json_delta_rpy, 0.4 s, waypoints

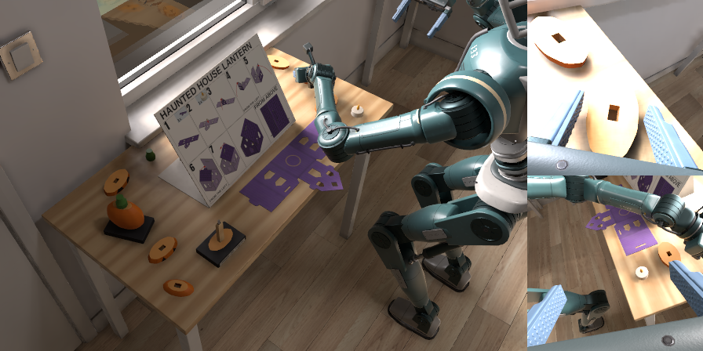R 346 -70 281, 5 80 -60, 99 -10 -5, 110. L 631 34 21, 63 -50 -59, -62 -78 0, 65. Base. Camera -186 1181 1139, 43 -49 -76, -75 -66 1

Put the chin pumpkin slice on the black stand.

{"right": {"position": {"x": 0.0, "y": 0.0, "z": 0.1}}, "left": {"position": {"x": 1.2, "y": -1.5, "z": -4.5}}}
